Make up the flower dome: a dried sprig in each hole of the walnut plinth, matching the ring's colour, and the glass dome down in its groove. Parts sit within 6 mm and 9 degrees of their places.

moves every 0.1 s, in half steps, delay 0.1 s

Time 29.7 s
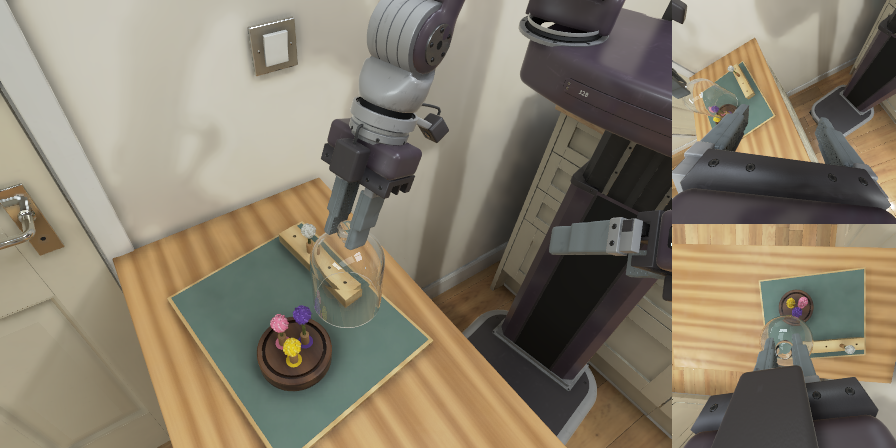C546 R491596338472593474432500573024e544495387 L563591327470573562593537500094e605488314

R413494474498510502500
R440496483
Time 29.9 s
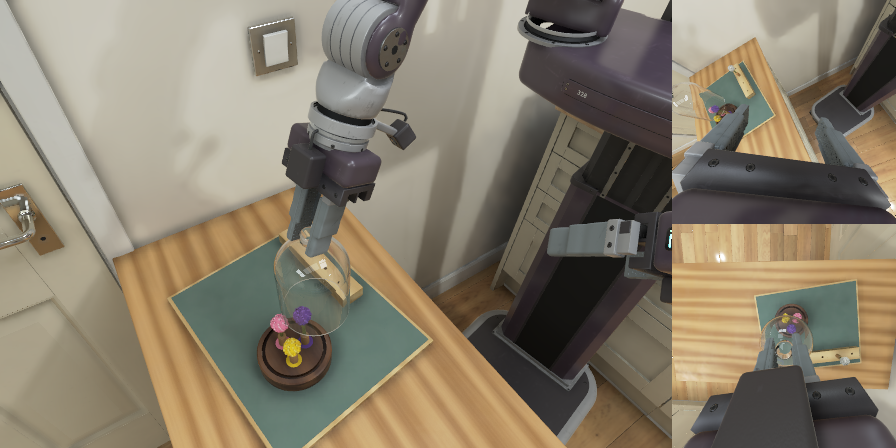C546 R481596335471593475434500575024e539499385 L563591327471573562593537500094e605488314

R465494491
R486496499498502502500
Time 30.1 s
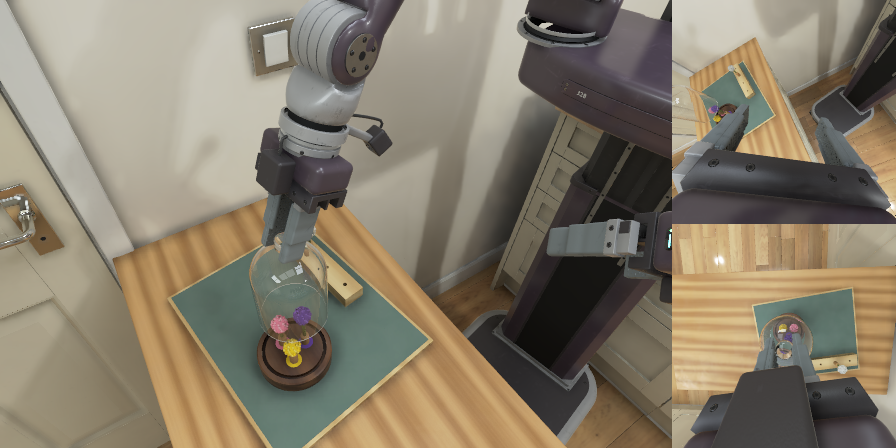C546 R477596334471592475435500576024e537501384 L563591327471573562593537500094e605488314

hold
hold
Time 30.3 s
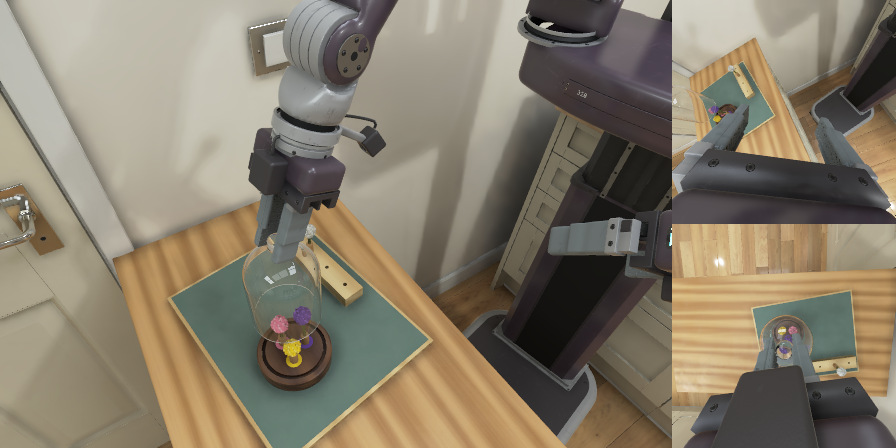C546 R477596334470592475436500576024e536501384 L563591327471573562593537500094e605488314

R502496500
hold
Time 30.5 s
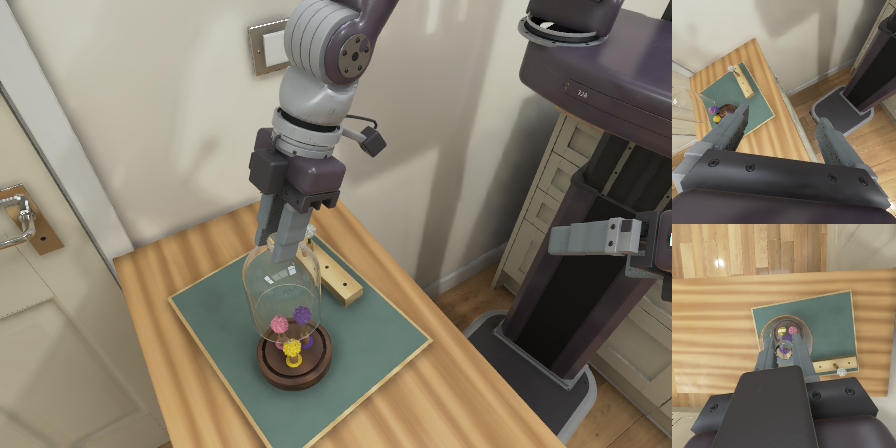C546 R476596334470592475436500576024e536501384 L563591327471573562593537500094e605488314

hold
R504496500
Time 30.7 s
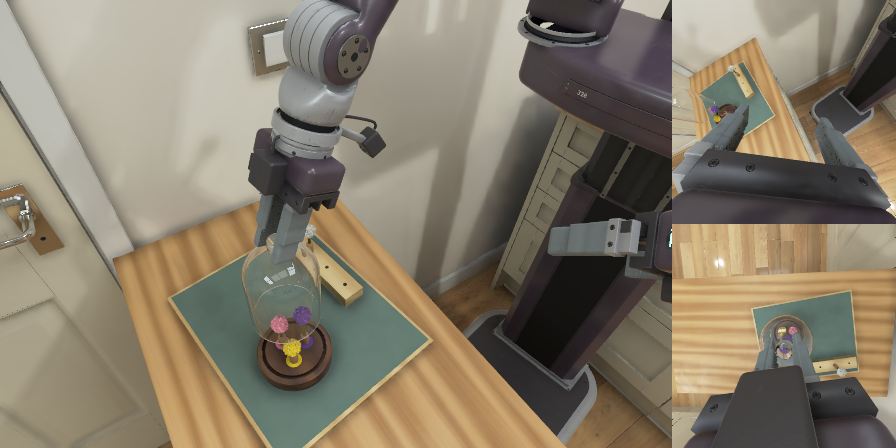C546 R476596333470592475436500576024e536501384 L563591327471573562593537500094e605488314

hold
hold
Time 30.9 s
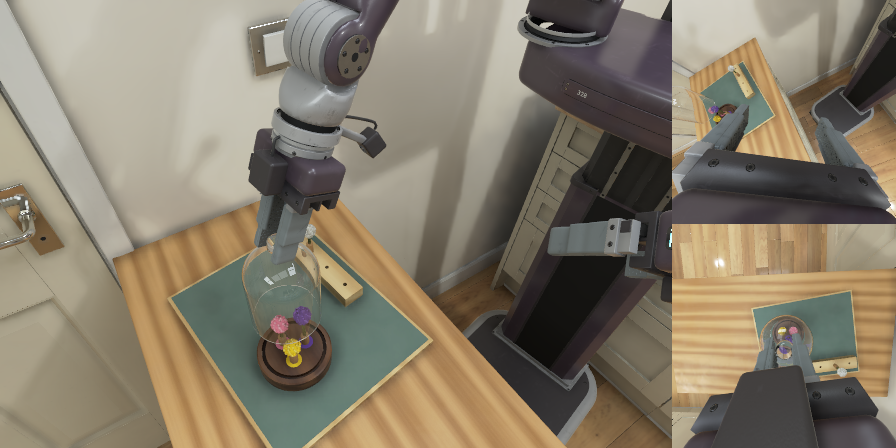C546 R477595333470592475436500576024e537501384 L563591327471573562593537500094e605488314

hold
R502504502
R502516502
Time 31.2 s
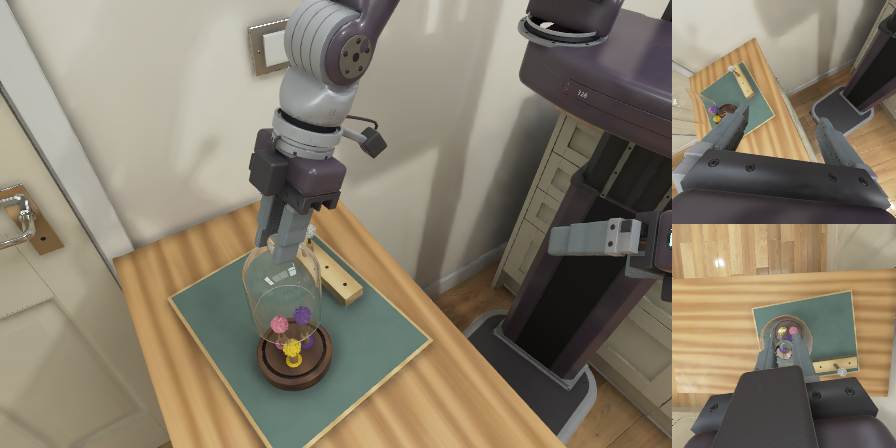C546 R477596333470592475436500576024e536501384 L563591327471573562593537500094e605488314

R502536502
R502552502
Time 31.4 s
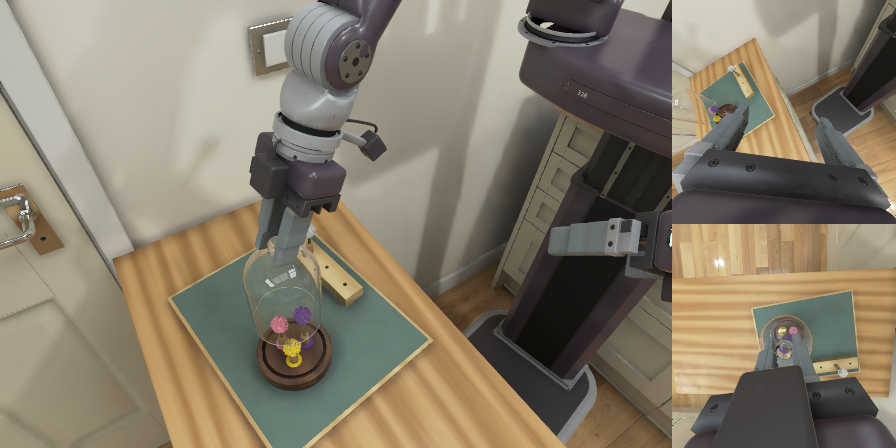C546 R477599333470592475436500576024e535503383 L563591327471573562593537500094e605488314

R502566502
R502570502
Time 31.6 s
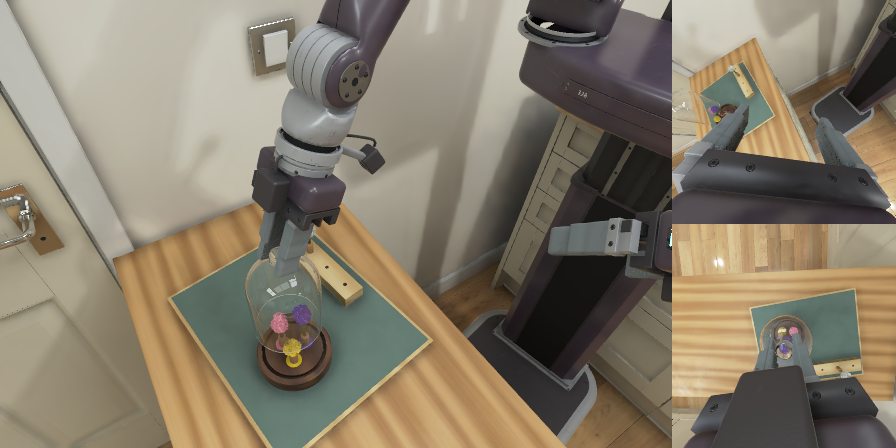C546 R476606333470592475435500576024e534508382 L563591327471573562593537500094e605488314

R502562502
R504546504
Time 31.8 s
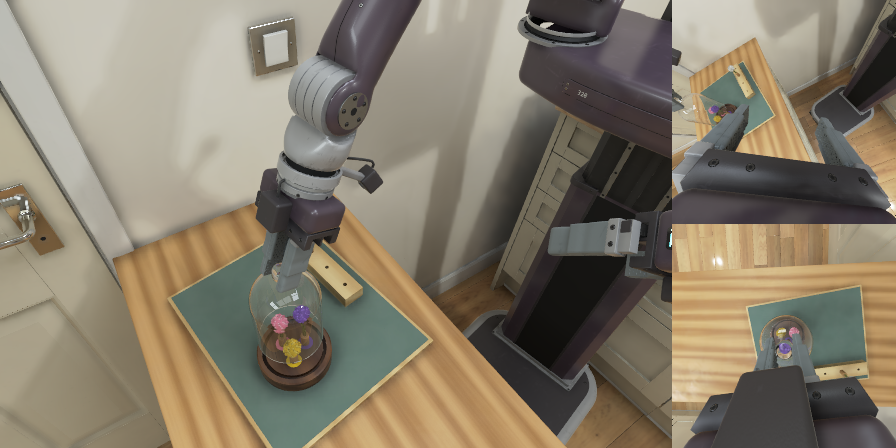C546 R476614333470592475435500576024e532513380 L563591327471573562593537500094e605488314

R504526504
R504514504
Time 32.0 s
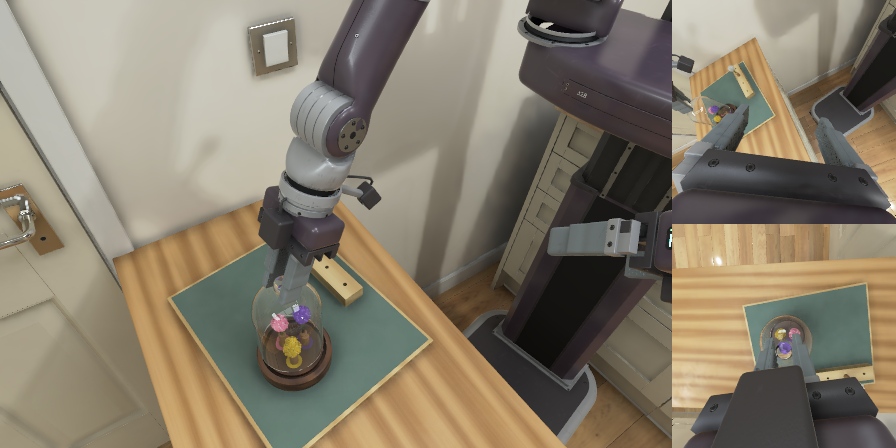C546 R476617333470592475435500576024e531515380 L563591327471573562593537500094e605488314

R502504502
R502500502
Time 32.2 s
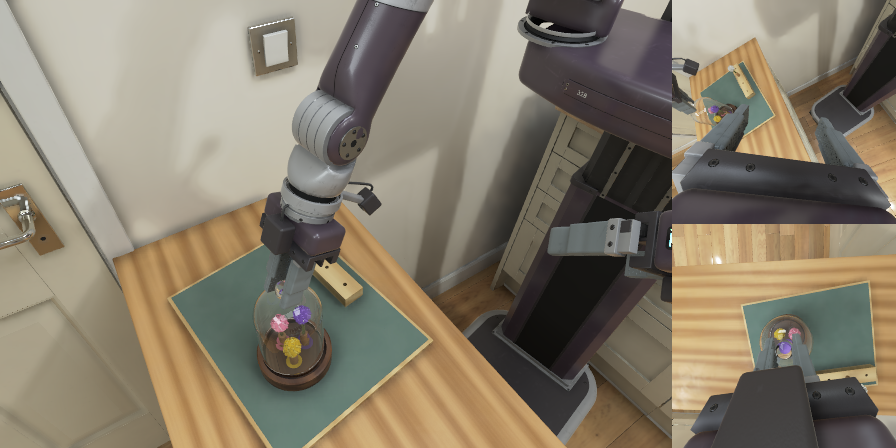C546 R476618333470592475435500576024e531516380 L563591327471573562593537500094e605488314

hold
hold
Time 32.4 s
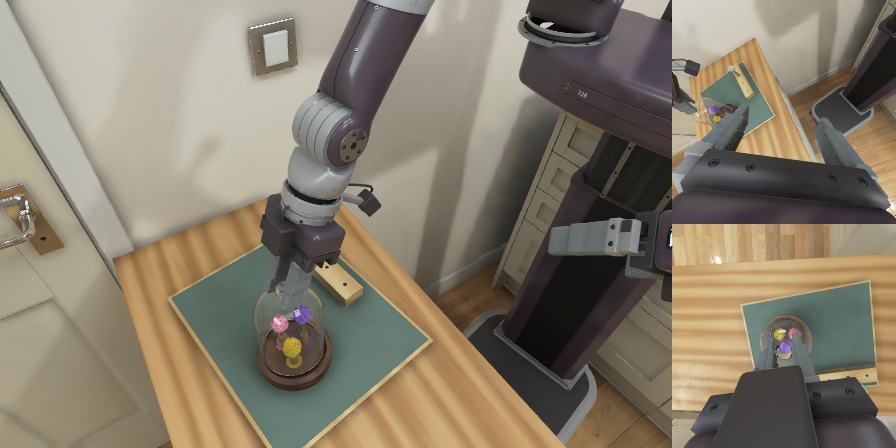C546 R476618333470592475435500576024e531516380 L563591327471573562593537500094e605488314

hold
R504502502
R506506501
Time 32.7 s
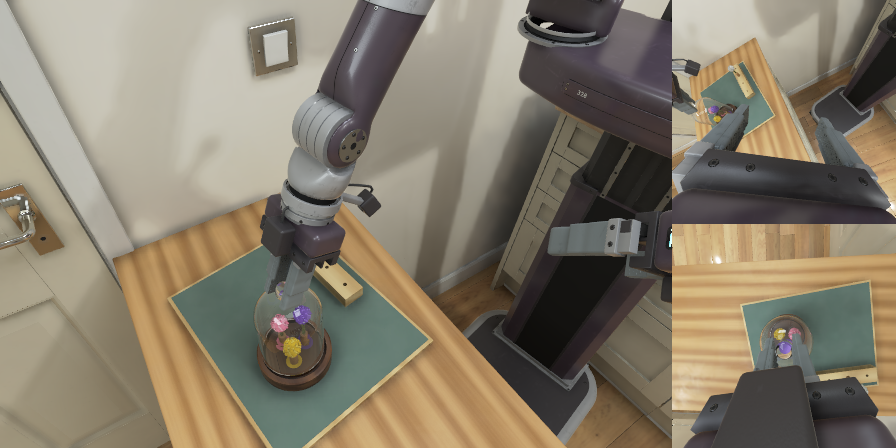C546 R477619333470592475436500576024e531516380 L563591327471573562593537500094e605488314

R504506502
R502504502
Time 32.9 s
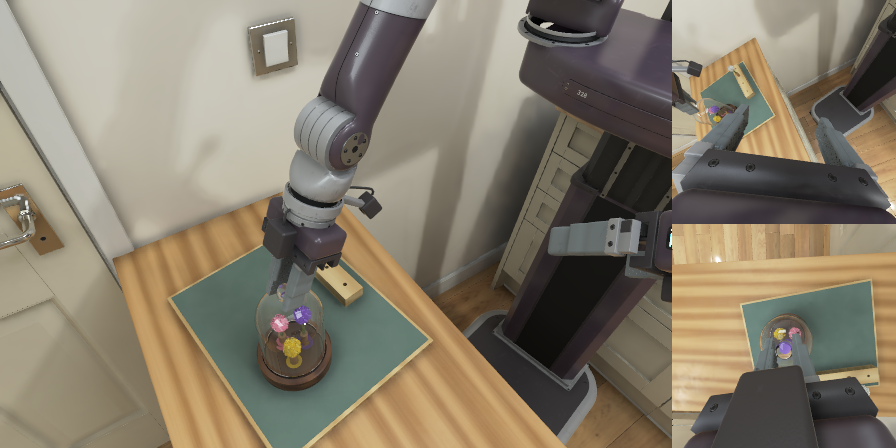C546 R477620333470592475435500576024e531517379 L563591327471573562593537500094e605488314

R502506502
R502508502
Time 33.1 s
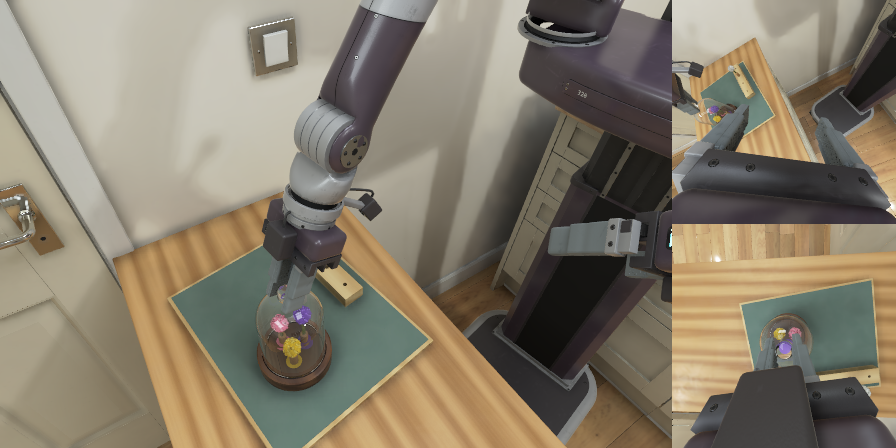C546 R477621333470592475435500576024e531518379 L563591327471573562593537500094e605488314

R502506502
R502504502
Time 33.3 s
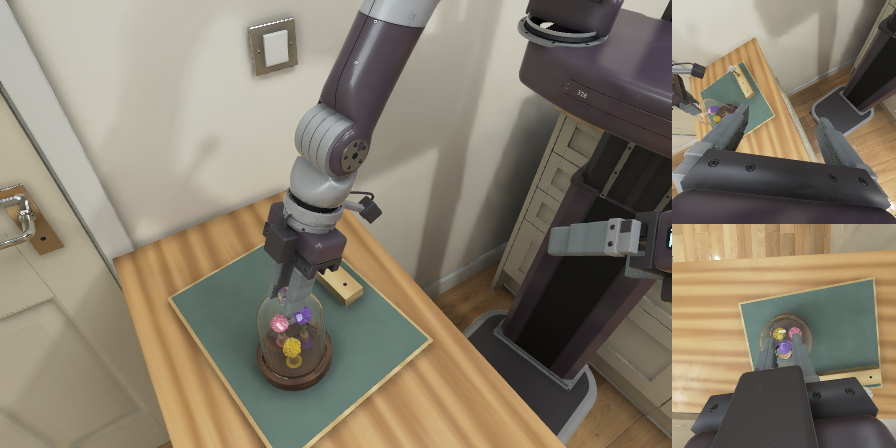C546 R477622333470592475435500576024e531518379 L563591327471573562593537500094e605488314

R502502502
hold
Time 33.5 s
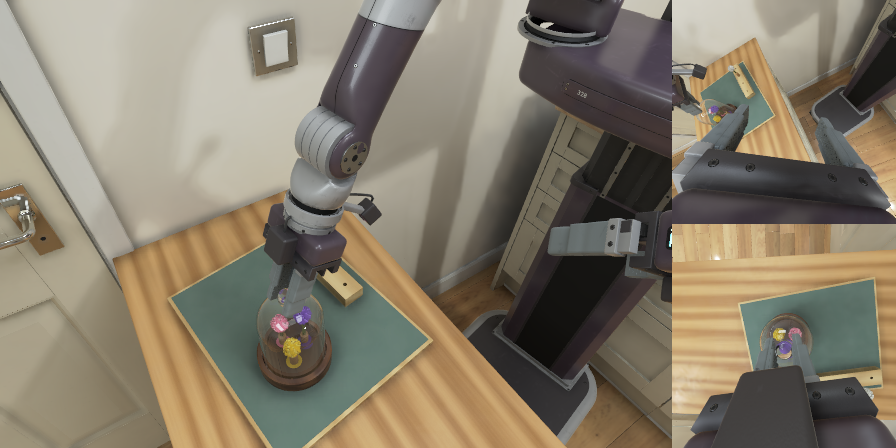C546 R477622333470592475435500576024e530519379 L563591327471573562593537500094e605488314

hold
R502500502500500500514
hold
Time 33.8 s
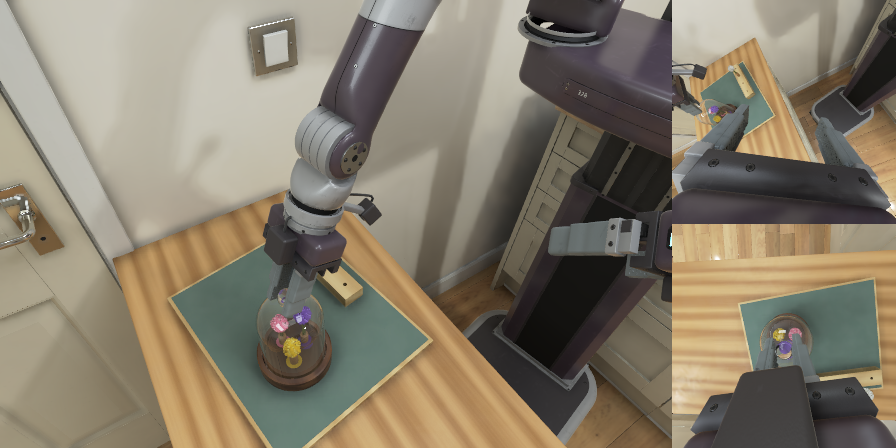C546 R477622333470592475435500576026e530519379 L563591327471573562593537500094e605488314

hold
R502498502
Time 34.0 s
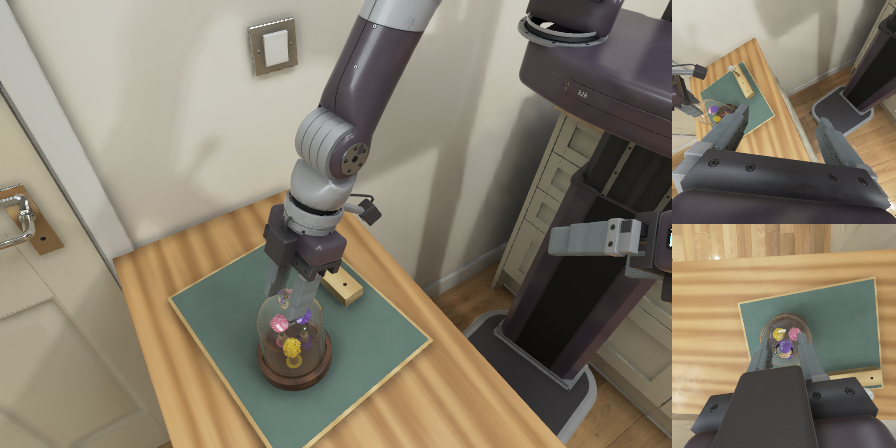C546 R477623333470592475435500576038e530519379 L563591327471573562593537500094e605488314

R504492504
R509480507
R513458511498500502540
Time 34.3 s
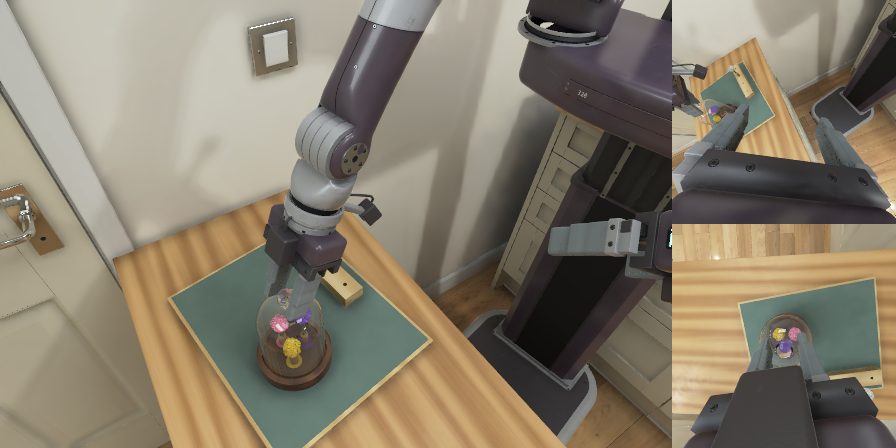C546 R477621334470592475435500576038e531517379 L563591327471573562593537500094e605488314

R517432515496500504540
R520414516496500504528
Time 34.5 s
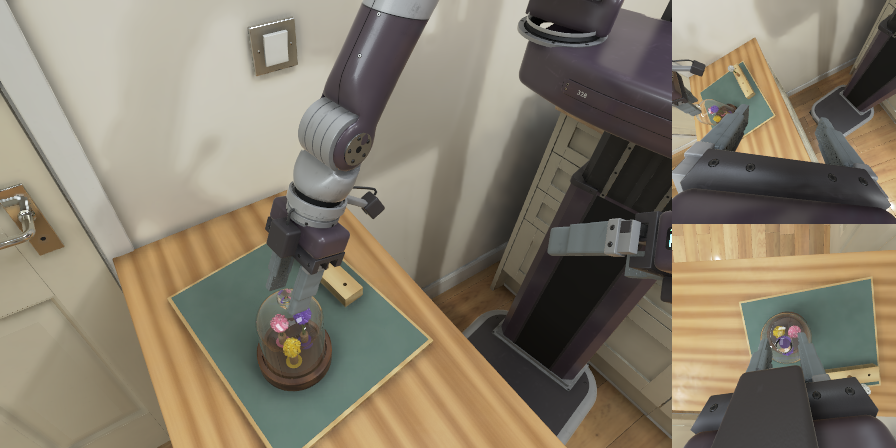C546 R479615335469591474435500576078e533511381 L563591327471573562593537500094e605488314

R519408514495500507500
R515418511495500507500
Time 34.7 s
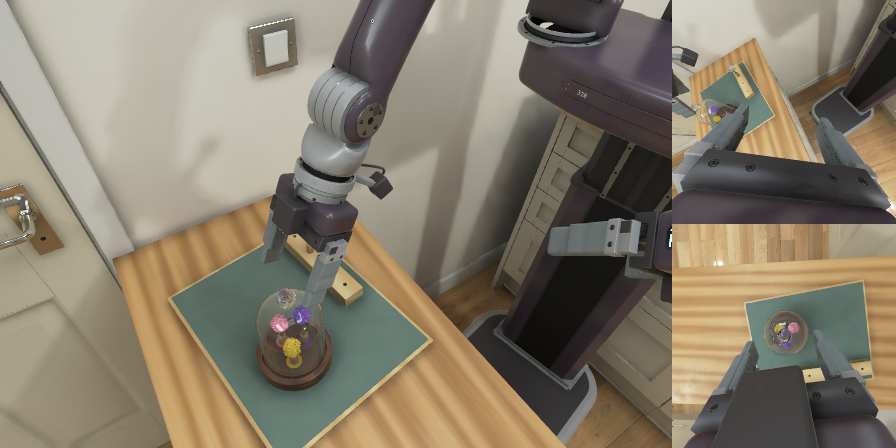C546 R480608336467590473435500576080e537504384 L563591327471573562593537500094e605488314

R511442509494500505500
R505468506
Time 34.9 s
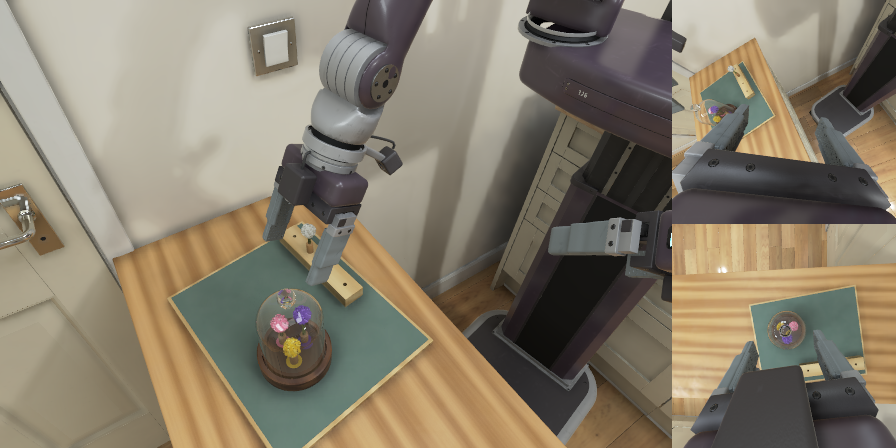C546 R482599338465589470435500576080e540499387 L564591327471573562593537500094e605488314

R500488502500500502500
hold
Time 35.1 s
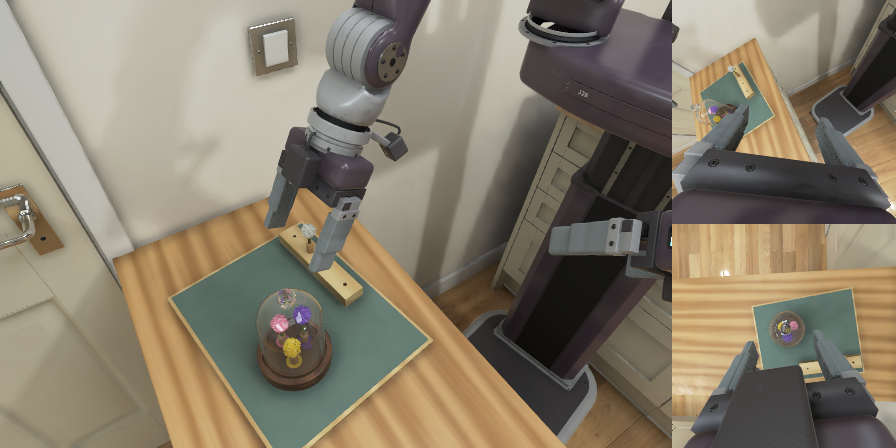C546 R482598338464588470436500576080e540498387 L564591327471573562593537500094e605488314

R502498502500500500500
hold
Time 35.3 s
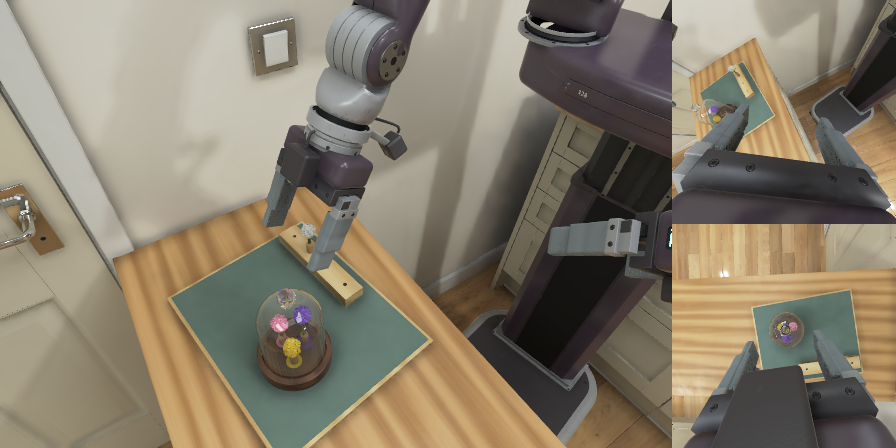C546 R482598338464588470435500576080e540498387 L563591327471573562593537500094e605488314

hold
hold
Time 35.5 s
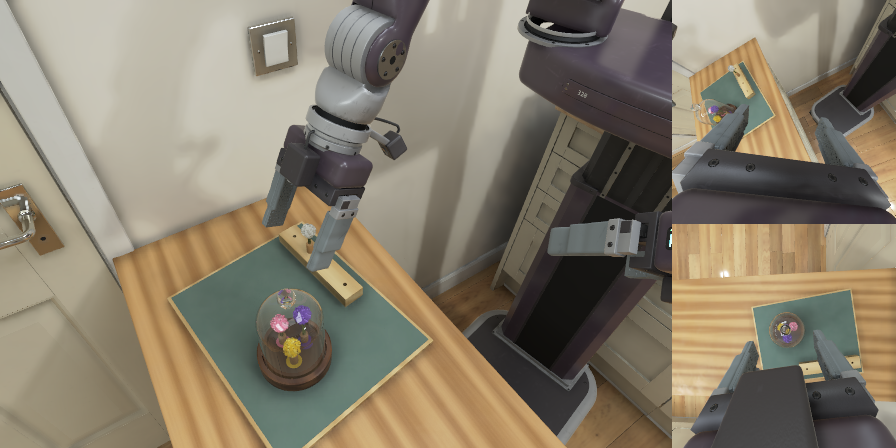C546 R482597338464588470436500576080e540498387 L563591327471573562593537500094e605488314

hold
hold
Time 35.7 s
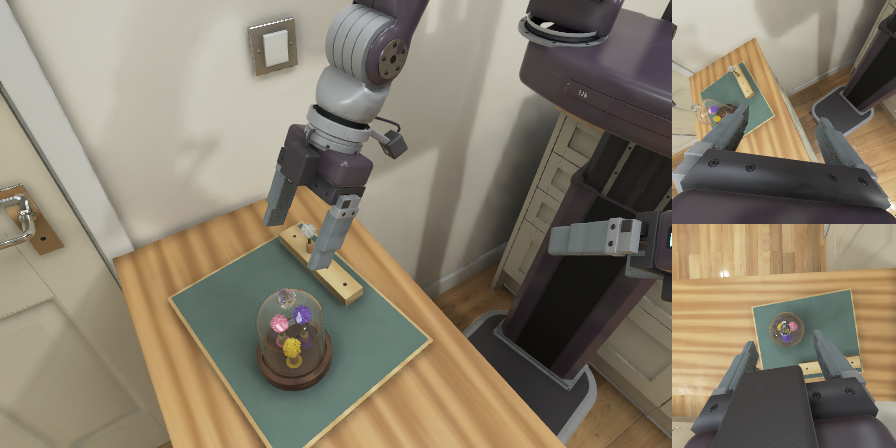C546 R482597338464588470436500576080e540498387 L563591327471573562593537500094e605488314

hold
hold
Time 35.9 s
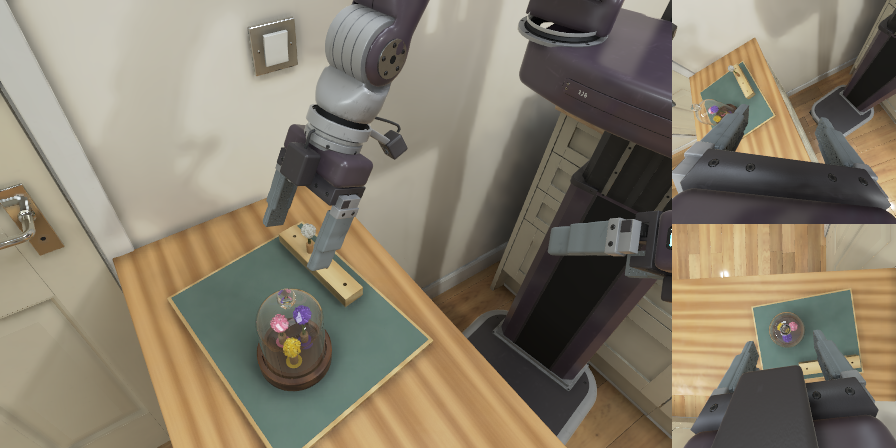C546 R482598338464588470435500576080e540498387 L563591327471573562593537500094e605488314

hold
hold
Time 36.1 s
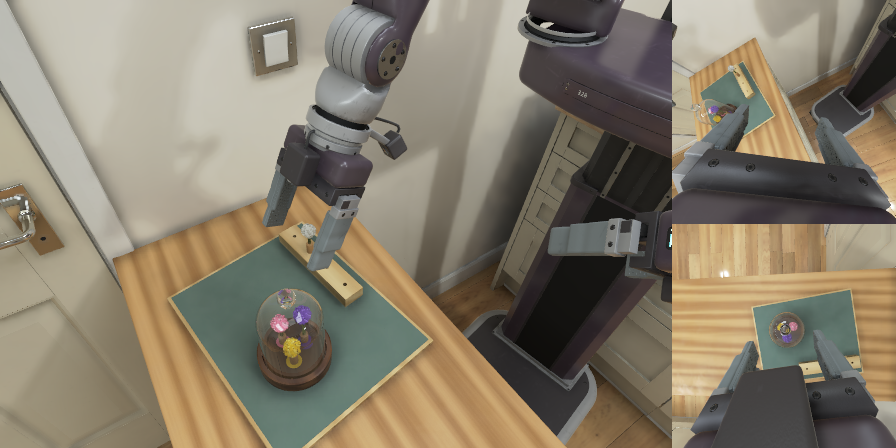C546 R482598338464588470435500576080e540498387 L563591327471573562593537500094e605488314

hold
hold
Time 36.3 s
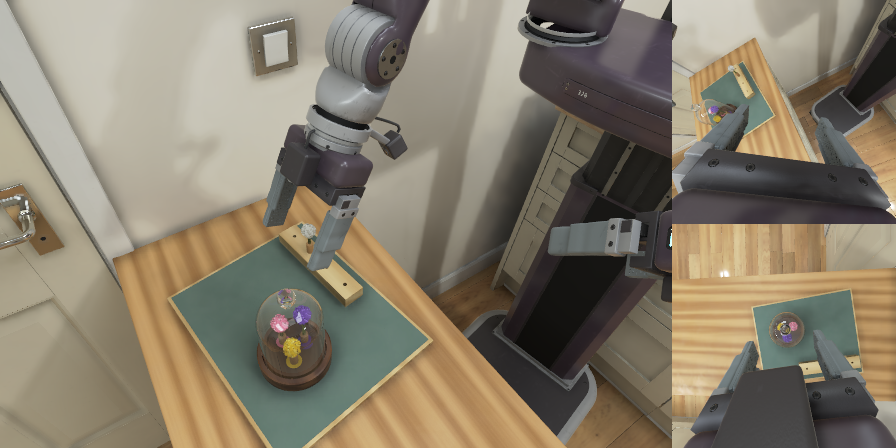C546 R482597338464588470435500576080e540498387 L563591327471573562593537500094e605488314

done
